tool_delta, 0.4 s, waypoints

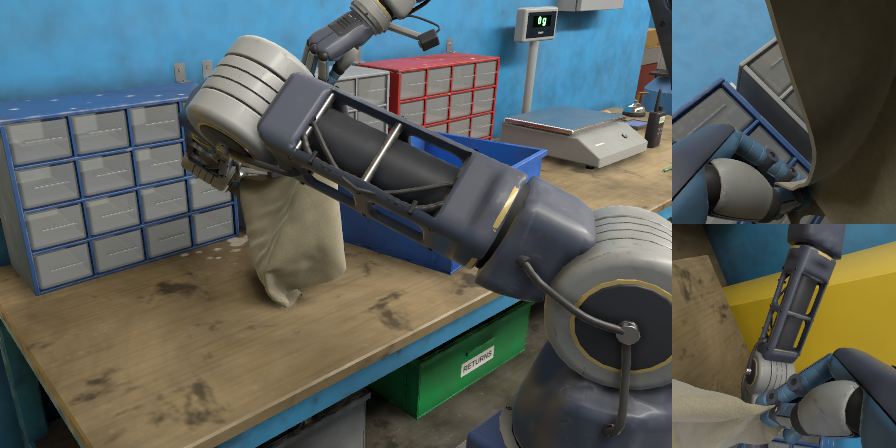R -22 149 878, -30 90 31, -79 -5 -62, 0, tips 13 39 105, 23 41 105, 4 40 106, -11 38 102. L -184 334 1040, 1 82 57, 18 56 -81, 0, tips 13 -34 105, 17 -43 105, 2 -37 105, -11 -38 103. Camera 1393, 0 38 93, 100 0 0

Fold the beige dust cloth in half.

R516450493502492497500t501520491i493489495m500492495r500501500 L536456490502492531500t502478490i499513494m501506497r500499500
